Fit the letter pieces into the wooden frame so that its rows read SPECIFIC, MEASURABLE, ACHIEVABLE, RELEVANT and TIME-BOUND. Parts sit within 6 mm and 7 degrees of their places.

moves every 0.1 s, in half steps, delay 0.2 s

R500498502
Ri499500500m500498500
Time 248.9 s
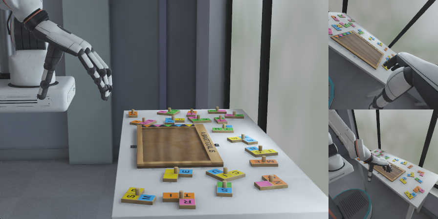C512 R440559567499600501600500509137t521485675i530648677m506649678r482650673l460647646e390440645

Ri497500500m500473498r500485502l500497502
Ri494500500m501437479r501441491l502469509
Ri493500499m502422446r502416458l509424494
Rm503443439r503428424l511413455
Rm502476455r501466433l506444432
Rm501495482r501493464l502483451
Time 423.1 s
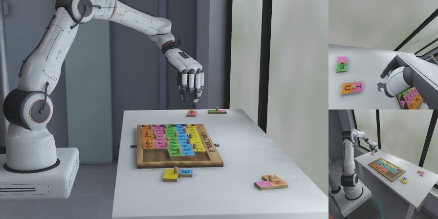C512 R524591711500600498576498435007t521546676i522587678m509562605r486557594l470555584e428504649

R508520560
R506520532
R504516512
R502508500
R500502496
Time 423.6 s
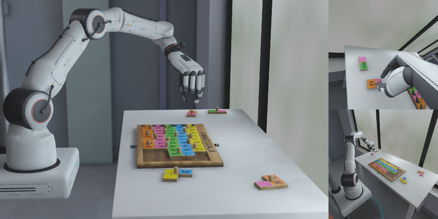C512 R526597729500600499575499434007t521546676i522587678m509562605r486557594l470555584e435518665

hold
R500498498500500500500
hold
hold
R498506498
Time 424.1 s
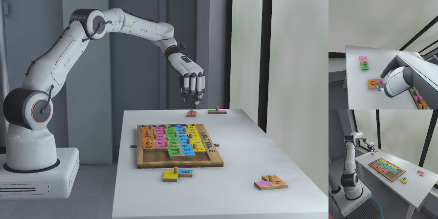C512 R526598729500600499576499435007t521546676i522587678m509562605r486557594l470555584e435518665

R500514498
R500522498
R500522496
R498518496
R498512498t500502500i500498500
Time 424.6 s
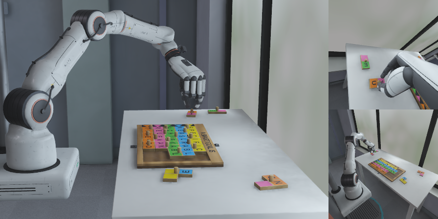C512 R526602729500600499576499435007t521546676i522587678m509562605r486557594l470555584e436519665

Rt500504500i500496500
hold
Rt500504500i500496500
R498498498t500503500i500496500
Rt500503500i500496500
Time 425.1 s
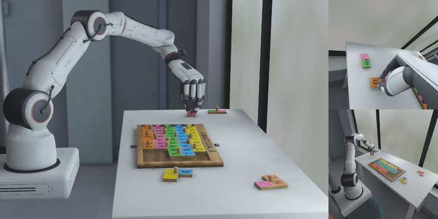C512 R526604729500600499576499435002t521550676i522583678m509562605r486557594l470555584e436520666

Rt500499500i500499500
Rt501503499i501497499m500500499r500500498l500500499
R498496498t501505498i501495498m500499495r500500496l501500496
R498486498r500500496
R498474498t500506499i500495499m500500495r500500496l501501496
R498458496m500500495r500500496l501501496
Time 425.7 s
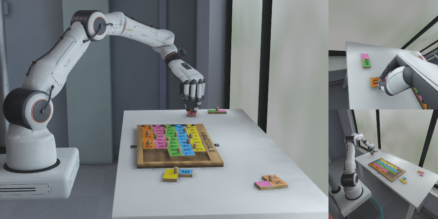C512 R526604729500600499576499434000t522552676i523580678m509562602r486557591l470555582e436519666

R496450490500496500500r500500496
R492450470500490500500t500506498i501494498m500500496r500501496l500501497
R486460448500482500500m500500496r499501496l500501497
R482474428500474500500
R476488416500468500500m500501497r499501497l500501498
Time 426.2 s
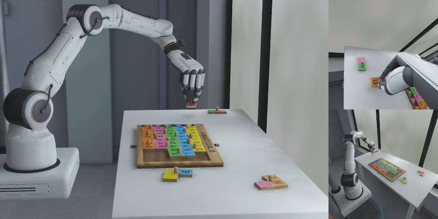C512 R525593725500600499579499439000t521552676i523580678m509562596r486557585l470557577e434515662

R474496404500464500500
R472496394500462500500
R470498388500460500500m500500499r500502499
R468498378500454498500
R468498376500454498500
